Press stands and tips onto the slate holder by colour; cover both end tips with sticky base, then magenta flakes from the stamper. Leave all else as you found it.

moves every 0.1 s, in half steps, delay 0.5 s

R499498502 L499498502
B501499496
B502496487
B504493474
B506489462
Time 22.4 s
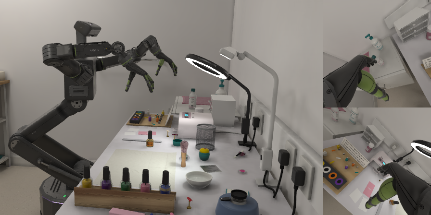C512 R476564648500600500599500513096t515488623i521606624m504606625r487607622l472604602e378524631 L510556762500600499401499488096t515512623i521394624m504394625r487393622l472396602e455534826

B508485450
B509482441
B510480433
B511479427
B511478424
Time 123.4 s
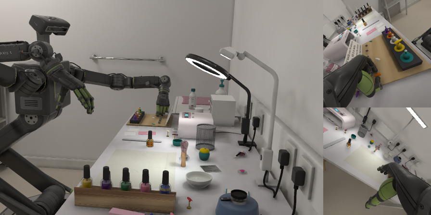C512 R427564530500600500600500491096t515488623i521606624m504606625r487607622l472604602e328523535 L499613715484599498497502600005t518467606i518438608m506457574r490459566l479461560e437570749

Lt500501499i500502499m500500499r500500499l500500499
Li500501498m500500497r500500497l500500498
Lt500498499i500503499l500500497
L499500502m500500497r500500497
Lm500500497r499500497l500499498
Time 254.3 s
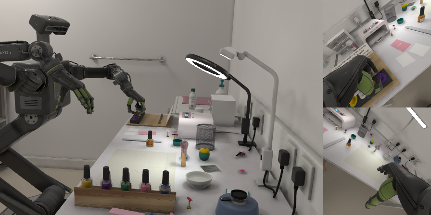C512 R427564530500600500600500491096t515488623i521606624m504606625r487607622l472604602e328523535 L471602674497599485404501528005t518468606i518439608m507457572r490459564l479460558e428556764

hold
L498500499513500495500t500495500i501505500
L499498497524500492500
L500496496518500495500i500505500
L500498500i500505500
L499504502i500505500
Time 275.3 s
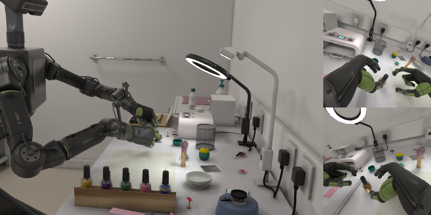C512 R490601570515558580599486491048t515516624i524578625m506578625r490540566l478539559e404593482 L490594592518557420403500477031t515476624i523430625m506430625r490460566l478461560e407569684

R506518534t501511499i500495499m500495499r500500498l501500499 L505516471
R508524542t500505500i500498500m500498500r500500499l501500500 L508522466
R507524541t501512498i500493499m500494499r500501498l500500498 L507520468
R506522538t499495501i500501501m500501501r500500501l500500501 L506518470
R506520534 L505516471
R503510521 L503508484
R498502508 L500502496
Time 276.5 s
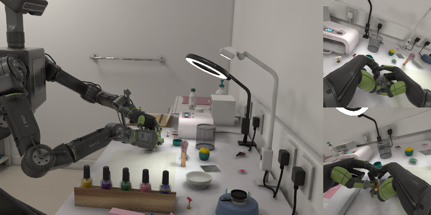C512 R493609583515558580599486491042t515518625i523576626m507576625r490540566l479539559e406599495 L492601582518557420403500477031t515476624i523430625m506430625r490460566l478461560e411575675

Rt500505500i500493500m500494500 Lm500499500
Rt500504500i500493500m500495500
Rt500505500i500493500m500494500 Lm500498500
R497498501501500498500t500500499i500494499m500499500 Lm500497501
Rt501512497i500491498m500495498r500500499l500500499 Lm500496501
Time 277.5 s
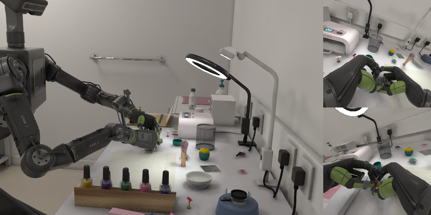C512 R493609583516557580599486491028t515525625i524568626m507567626r490540566l479539559e406599495 L492601582518557420403500477030t515476624i523431625m506432624r490460566l478461560e411575675

Rr500500497l500500498 Lm500494502
Rt503529489r500500497l500500498
hold
Ri497481494r500501497l500501498 Li500500499
Lt500495500i500507499m500502501
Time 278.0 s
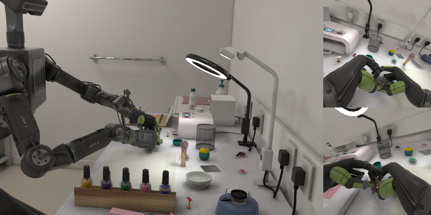C512 R493609583516557580599486491024t515528624i524568626m506566625r490540562l479540556e406599495 L492601582518557420403500477030t515476624i524430626m507431625r490460566l478461560e411575675

Lm500504500
Rr499501499l500501499 Li500505500m500505500
Lt500496500i500504500m500506500
Lt500496500i500504500m500505500
Rt502529489r500502499 Li500505500m500500499
Lt500496500i499505500m500499499
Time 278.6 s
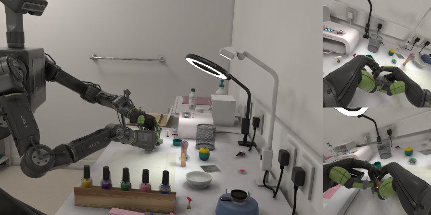C512 R493609583516557580599486491024t515528624i524568626m506566625r490540558l479540553e406599495 L492601582518557420403500477031t515476624i524430625m506430625r490460566l478461560e411575675

Lt500496500i499505500
Lt500496500i500505500
Lt500496500i500503500
Lt500496500i500499500
Lt500496500
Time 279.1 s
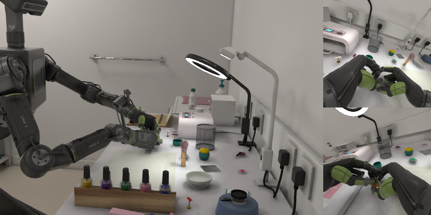C512 R493609583516557581599485491024t515528624i523568626m506566625r490542556l478542551e405599495 L492601582519557420403500477015t515468624i524440625m506436626r490460566l478461560e411575675

Lt500500499i500502499
Lt502482493i498513496m499509497r500500499l501500498
Lt504465481i495522491m499518492r500500497
Lt507455469i494526486m499524487l501500497
Li493522488r500500497
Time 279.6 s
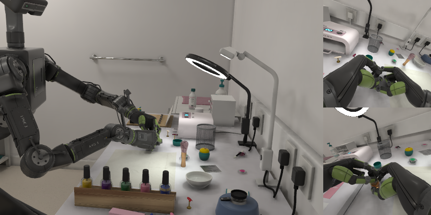C512 R493609583516557581599485491024t515528624i523568626m506566625r490543556l478542551e405599495 L492601582518557420403500477009t515463624i524443626m506435625r490460566l478461560e411575675

Lt507456470i493519490m499522488r500500497l501500497
Lr500500497
Lr500500497l500500498
Li495521488r500500497l500500498
hold
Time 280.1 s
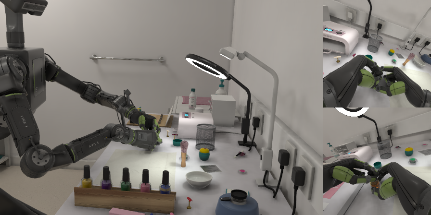C512 R492609583516557581599485491024t515528624i523567626m506566625r490543556l478542551e405599495 L492601582518557420403500478001t516460623i525449624m506438624r490460564l479461558e411575674

Li495521489r500499497l500499498
Lt505466480i496516492m497517492r500499499
Lt501487495i499506498m499506498r500500501l500500501
Lt500501500i500499500m500499500
Lt500503500i499497500m501497500
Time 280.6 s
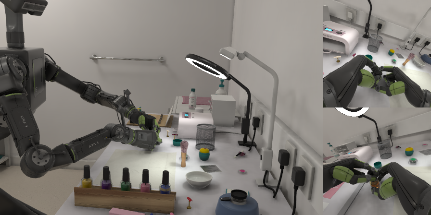C512 R492609583516557581599485491024t515528624i523567626m506566625r490543556l478542551e405599495 L492601582518557420403500477000t515458623i523449624m508439624r490460560l479461554e411575674

Lt500504500i499496500m501495500
Lt500511500i501489500m500491500r500500502l500500502
Lt499512501i500486501m498490501r500500504
Lt499508501m498490501
L497498501i500496501m498492502r499500504l500500502
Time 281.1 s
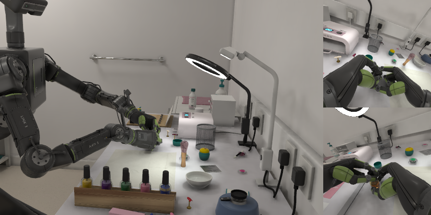C512 R492609583516557581599485491024t515528624i523567626m506566625r490543556l478542551e405599495 L492601582518557420403500477001t516460623i524448624m508438624r491460558l479460553e411575674

Rt501529489m500488496 L497500505i500501500m498493501
L498500508i500502500m498495502l500500502
L499500506r500500502l500500502
hold
L498498499m500501500
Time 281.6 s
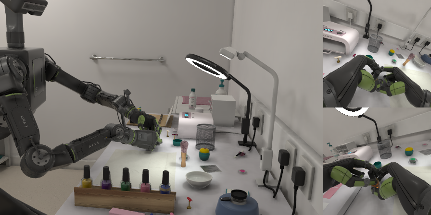C512 R493609583516557581599486491024t515528624i523568626m506566625r490543556l478542551e405599495 L492601582518557420403500477024t515471624i524435625m508430624r491460562l478460556e411575675

Lm500502500l501500501
Lt500497500i500503500m501500500
Lt500496500i500504500m501501499
Li500504500
Lt500496500i500504500
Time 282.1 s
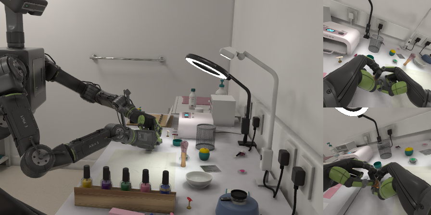C512 R493609583516557581599486491024t515528624i523568626m507566625r490543556l478542551e405599495 L492601583519557420403500477029t515473624i524434625m505423626r490460566l478460559e410575676

Li500504500
Lt500497500i500505500
Lt500497500i500503500
Lt500496500i500499500
Lt501496499i499504499m500502500
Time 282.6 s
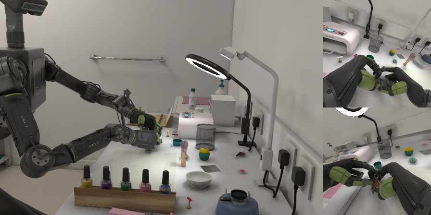C512 R492609583516557581599485491024t515528624i523567626m507566625r490543556l478542551e405599495 L492601583518557420403500477024t515469624i524438625m506423625r490460566l479460559e410575676

Lt503477491i497514495m500512497r500500498l500500498
Lt506461477i495524489m500522492r500500497
Lt507455470i495527486m499525490l500500497
Lt507459472m499515494r500500497
Lt507459473i492524488m499516494r500500497l501499498
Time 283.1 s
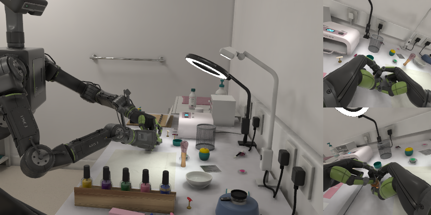C512 R492609583516557581599485491024t515528624i523567626m507566625r490543556l478542551e405599495 L492601583518557420403500477019t515466625i524440626m506424625r490460566l479460559e410575676

Lr500500497l501499498
Li494525487m500517493r500500497l501499498
hold
Lr500499497l500500498
hold
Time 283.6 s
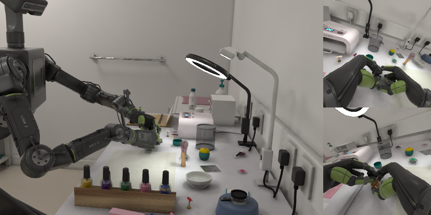C512 R493609583516557581599485491024t515528624i523568626m507566625r490543556l478542551e405599495 L492601583518557420403499478004t515459622i524445624m505434622r490460563l479460557e410575675

Lt506464478i494521489m500514494
Lt502483493i497509497m500506498r500501500
Lt500501500i500499500m500499500r500501502l500500501
Lt500502500i500497500m500497500
Lt500504499i500496499m500495500r500500501
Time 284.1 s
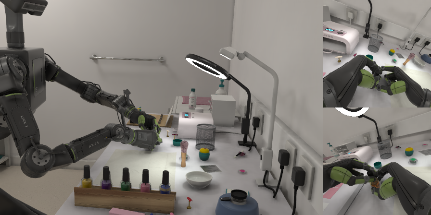C512 R493609583516557581599485491024t514528624i523568626m507566625r490543556l478542551e406599495 L492601583518557420403499478004t515459622i524445624m505434622r490460560l479459554e411575675

Lt500502499
Li500498500m500499500
Lm500504500
Lt500503501i500496501m501498503r500500504l500501505
L496498503t500505502i499495501m501500503r500500506l500502506
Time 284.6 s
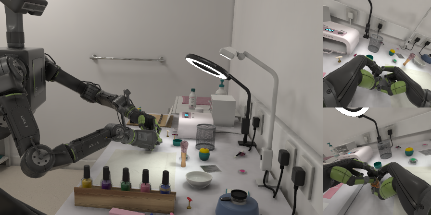C512 R493609583516557581599485491024t514528624i523568626m507566625r490543556l478542551e406599495 L492601583518557420403500478010t515463623i525443625m505433622r490460560l479459553e411575675

L496498507m501501502e498492508
L496498507m501504500
Lt500503500m500504500
hold
hold
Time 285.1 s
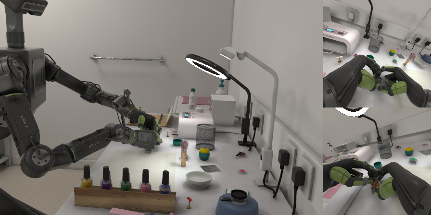C512 R493609583516557581599485491024t514528624i523568626m507566625r490543556l478542551e405599495 L492601583518557420403500477016t515466623i525439625m505432623r490460560l478460555e410575676

Lt500497500i500504500m500503500
Lt500496500i500506500m500505500
Lt500496500i500506500
Lt500496500i500501499m500502500
Lt500496500i500500499m500499500
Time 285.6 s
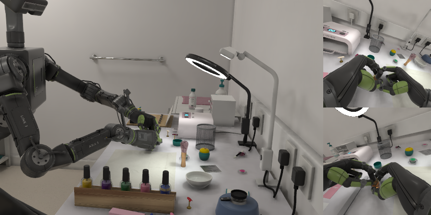C512 R493609583516557581599485491024t514528624i523568626m507566625r490543556l478542551e405599495 L492601584518557420403500477022t515471624i524435626m506434625r490460566l478461560e410574677

hold
Lt501496499i499504499m500504499
Lt503477491i497515495m499514494r500499498l501499498
Lt506461478i496524490m499523488r500500497
Lt507455470i496527487m498526485l501499497
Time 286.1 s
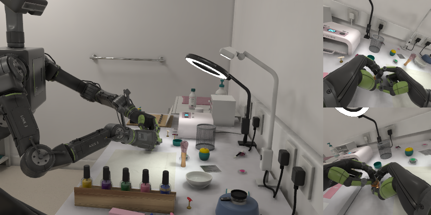C512 R492609583516557581599485491024t514528624i523567626m507566625r490543556l478542551e405599495 L492601584519557420403500477015t515468624i524439626m506438626r490460566l478461560e410574677

Lt508456471i495525488r500500497
Lt509456471i493525488r500500497l500500498
Lt508457472l500500498
Lt508457472r500500497l500500498
hold
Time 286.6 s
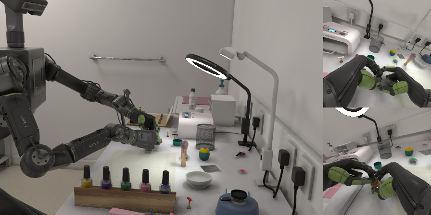C512 R492609583516557581599485491024t514528624i523567626m507566625r490543556l478542551e405599495 L492601584518557420403500477010t514464624i524440625m505438625r490460564l479461558e410574677

Lr500499497l500499498
hold
hold
L496498498500490500500r499499499l500499498
L495498497500474500500
L495498497498466499500
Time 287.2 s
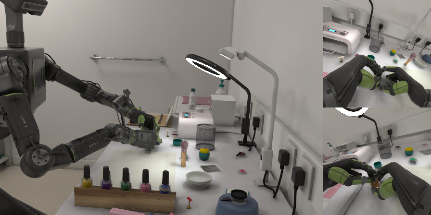C512 R492609583516557581599486491024t515528624i523567626m507566625r490543556l478542551e405599495 L492601584519557420403500477008t515463623i526441625m507438625r491460559l479460554e410574677

L496498498498464499500i492526487m497527485r500499499
L496498498500464500500e492538461
L496498498500464500500
Rt504529489m499486494 L496498498499464497500t511458473i493527486m497528483r500499499
L496498498501464498500
L498498499500464500500e505522449
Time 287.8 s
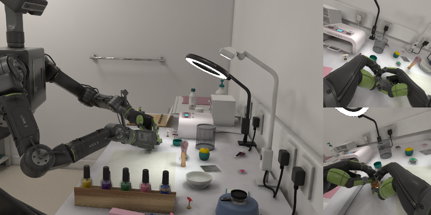C512 R492609583516557581599485491024t514528624i523567626m507566625r490543556l478542551e405599495 L492601584530557424407500463008t514463623i526441625m507438625r490459557l478458551e408581673

L498500499500462500500
L498500499501462498500
Rt507527490 L499502502501462498500t516459474m497530481
L499502502500462500500e509506444
L499502502500464500500
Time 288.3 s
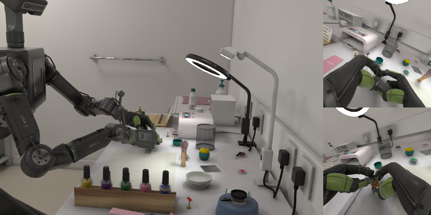C512 R492609583515557581599485492024t513528624i524568626m507567625r490543556l478542551e406599495 L491601584551557435421500438008t511461622i525441625m507437626r490458556l478458551e406590661

L501500503501474498500
L501500503
Lt513457472m498527483
hold
Lm498525485
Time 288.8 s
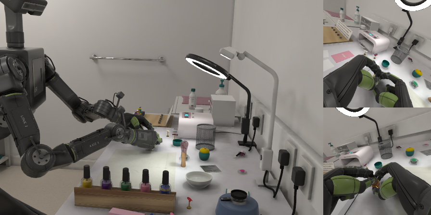C512 R492609583515557581599485492023t512529623i524568626m507567626r490543556l478542551e406599495 L491600583568557454445499416007t509461622i523441625m507437626r490457556l478458551e408594646

hold
hold
Lt506471486i498518493m499516492
Lt501495498i500503499m500503499
Rt502529489i498480493m499488496 Lt500502500i499498500m500498500
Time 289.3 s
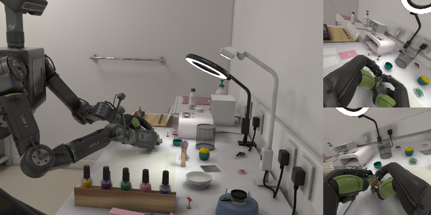C512 R492609583515557581599485492024t516528624i524568626m506565624r490543556l478542551e406599495 L492601584574557465458500409009t516464623i523440626m506440625r490457556l478458551e408594641

Lt500503500i499496500m500496500
Lt501508500i500492500m500492500r500501501l500501501
Lt500510500i500491500m500490500r500503503l500500503
Li500495500m500495501r500502506l500501503
Lt499503501i500499500l501502506
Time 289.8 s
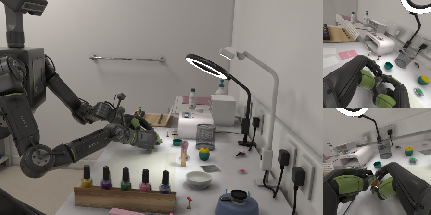C512 R492609583516557581599485491024t516528624i524568626m506565624r490543556l478542551e405599495 L492601584574557465458500409009t516464623i524440626m506440625r490457556l478458551e408594641

L499498502504500506500r500500503
L499496502509502518500r500500502l500500503
Rt501529489 L503494499514504527500t500499500m501500500r500500502l500500502
L503494499517504533500r500500502
L503494499517502533500r500500502
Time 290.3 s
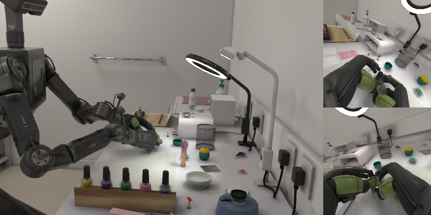C512 R493609583516557580599485491023t516528624i525568626m506565625r490543556l478542551e405599495 L492601584574557465458500409031t515476624i523430626m506430625r490460559l478459553e408594641

L501492498517502533500r500500502l501500501e536464477
L501494498517504533500r500500502e541454484
L503494499517504533500e543446485
L503494499517504533500e539444484
L503494499517504533500e538442481
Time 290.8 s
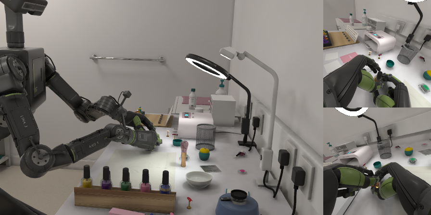C512 R493609583516557580599486491023t516528624i525568626m506565625r490543556l478542551e405599495 L492601584565570469456500410030t515476625i523431626m506431626r490460563l478460558e413591638

L503494499516504532500e536442477
L504494497516504532500e530444470
L504494497517504533500e526442466
L503496499517504533500e523440462
L503496499514502527500
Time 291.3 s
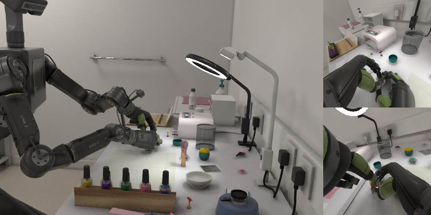C512 R493609583516557581599486491023t516528624i525567626m506565625r490543556l478542551e405599495 L492601583536591482452501412029t515475625i523431626m507431626r490460566l479461560e423578633

L502496501506500514500
hold
Rt500529489m500489496 L498498504500500500500
hold
hold
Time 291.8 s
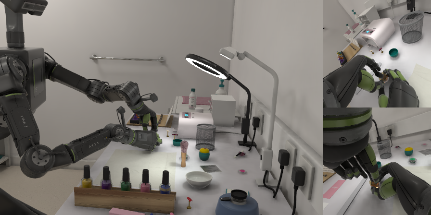C512 R493609583516557581599486491023t516528624i525567626m506565625r490543556l478542551e405599495 L492600583510599495449501414029t515475625i523431626m507431626r490460566l479461560e430563625

L497498501
hold
hold
hold
hold
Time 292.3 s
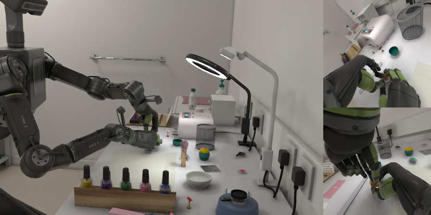C512 R493609583516557581599486491023t515528624i525567626m506565625r490543556l478542551e405599495 L492600583500600500449500414029t515475625i523431626m507431626r490460566l479461560e431560622

hold
L498498504
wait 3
L500498500500546500500e513478560
L499498497500590500500e519456612
Ri496480493m500489496 L496500505499608502500e508462624
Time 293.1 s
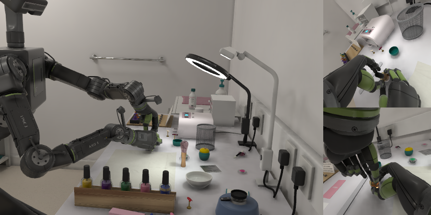C512 R493609583516557581599486491023t515528624i525567626m506565625r490543556l478542551e405599495 L492600583500600500449500414029t515475625i523431626m507431626r490460566l479461560e431560622

L494498504499610502500
L496498505499612502500
L496498505500610500500
L497498505500606500500
L500498504498600499500
L503496504497592501500
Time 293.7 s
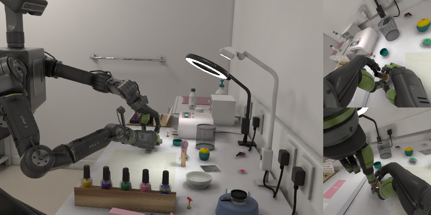C512 R493609583516557581599486491024t514528624i524567626m506565625r490543556l478542551e405599495 L492600583500600500413500450029t515475625i523431626m507431626r490460566l479461560e433554640

L501496503498586499500
L501496503498584499500
L501498503500582500500
L500500500500582500500
L500500500499582502500m500499500
